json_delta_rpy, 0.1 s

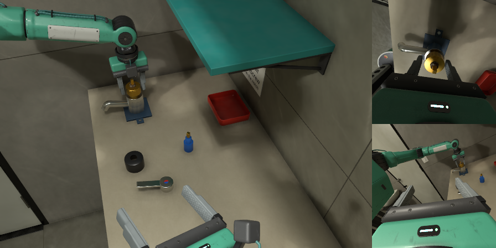R 428 -66 331, -5 100 -7, 94 2 -33, 110. L 624 488 101, 0 1 -100, 98 -22 -1, 60. Base. Camera 330 -306 773, 37 59 -72, 84 -55 -1

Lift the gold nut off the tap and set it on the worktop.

{"left": {"position": {"x": 0.2, "y": -0.2, "z": -0.8}, "rotation": {"roll": 0.0, "pitch": 0.1, "yaw": -0.3}}}
